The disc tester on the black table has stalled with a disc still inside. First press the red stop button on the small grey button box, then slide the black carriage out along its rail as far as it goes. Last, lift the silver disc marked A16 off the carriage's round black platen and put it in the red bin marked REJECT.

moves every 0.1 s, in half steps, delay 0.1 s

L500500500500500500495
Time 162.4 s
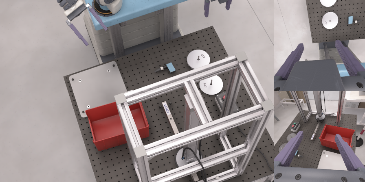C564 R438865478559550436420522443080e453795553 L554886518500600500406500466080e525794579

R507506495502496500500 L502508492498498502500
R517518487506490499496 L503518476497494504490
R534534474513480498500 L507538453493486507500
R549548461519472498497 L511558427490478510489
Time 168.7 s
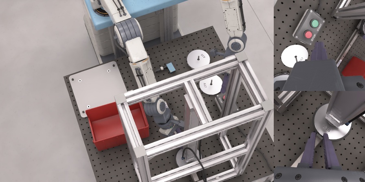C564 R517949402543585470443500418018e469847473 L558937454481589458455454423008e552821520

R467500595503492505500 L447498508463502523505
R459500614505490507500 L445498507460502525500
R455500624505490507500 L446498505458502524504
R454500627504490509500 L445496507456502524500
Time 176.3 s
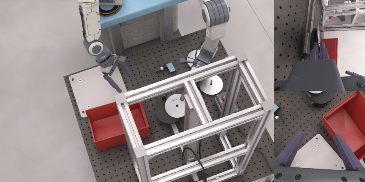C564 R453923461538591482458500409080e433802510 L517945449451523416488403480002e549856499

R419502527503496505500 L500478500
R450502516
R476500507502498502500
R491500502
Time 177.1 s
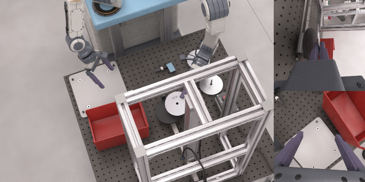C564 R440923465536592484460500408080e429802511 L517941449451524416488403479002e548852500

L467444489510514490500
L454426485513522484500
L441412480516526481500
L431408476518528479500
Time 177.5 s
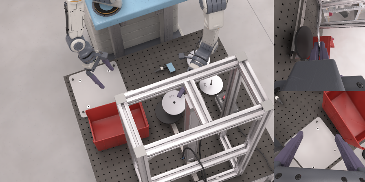C564 R440924465536592485460500408080e429802511 L512933447446532422480405475002e543837505

L422418472519528477500
L414432469519528477500
L403452464519528477500
L394466460518528479500
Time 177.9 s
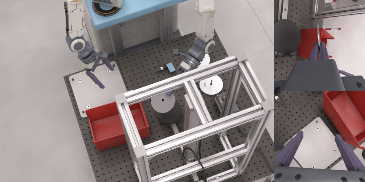C564 R440924465536592485460500408080e429802511 L499920442440546435465412470002e533823513

L384480456518528479500
L381488454518528479500
L379494451518528479500
L381496452518526479500
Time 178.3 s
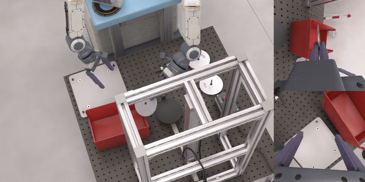C564 R440924465536592484460500408080e429802511 L481917436437560451449420468002e522823513

L385494454516526481500
L392494458516524483500
L411496464513520484500
L434498473511514488500
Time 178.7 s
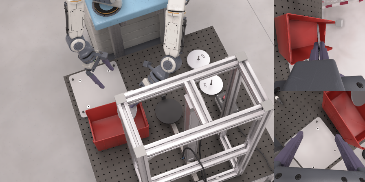C564 R440924465536592484460500408080e429802511 L462916428437571467437429469002e513831508

L462500484
hold
L494500499
L498498500
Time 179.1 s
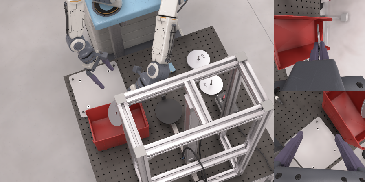C564 R440924465536592484460500408080e429802511 L456917425439574472432433469002e510835506

hold
hold
L494512499
L488528498
L477554493
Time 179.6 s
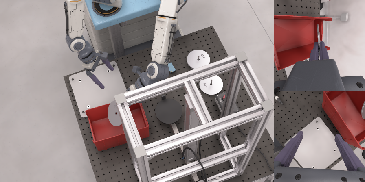C564 R440924465536592484460500408080e429802511 L455917425439574472432433469002e509836506

L471574492
L465588491
L464594489
L462596488
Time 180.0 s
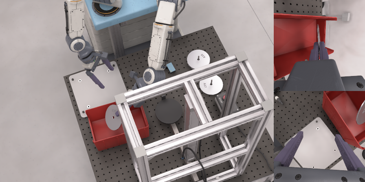C564 R440924465536592484460500408080e429802511 L451929424439574472432433469002e506846502

L463592491
L469582492
L475568493
L481552494
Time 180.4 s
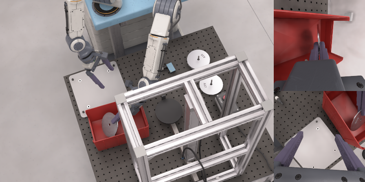C564 R440924465536592484460500408080e429802511 L445943422439574472432433469002e502858499

L485540495
L490526498
hold
hold
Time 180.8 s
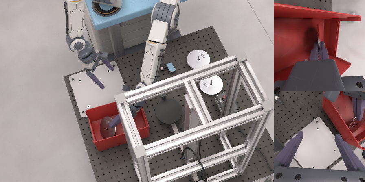C564 R440924465536592484460500408080e429802511 L443950422439574472432433469002e501864499

hold
hold
L500500500500502500514
L500500500500502500511
hold
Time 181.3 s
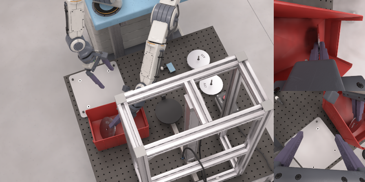C564 R440924465536592484460500408080e429802511 L442950422439574472432433470016e501864499

hold
L502508500503500496505
L502522500504498491500
L505536503507500483505
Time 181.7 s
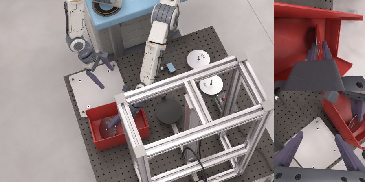C564 R440924465536592484460500408080e429802511 L443951422440575473432434470018e501865498

L513542507511500478500
L520536510511500474500
L522520511511500476500
L521494508508500479500
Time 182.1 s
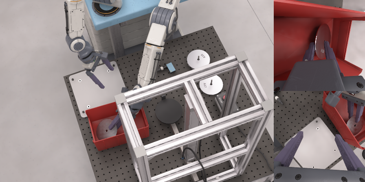C564 R440924465536592484460500408080e429802511 L445957423449583477424444466023e499870499

L517460505
L509426504503498495503
L500394500
L493376496500500498537
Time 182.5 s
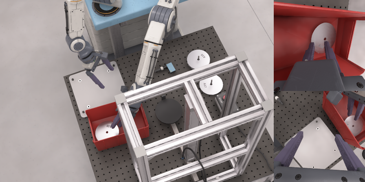C564 R440924465536592484460500408080e429802511 L447950424455587479421450464026e499863500

L491368496
L494380499500500500524
L498402500
L500434502
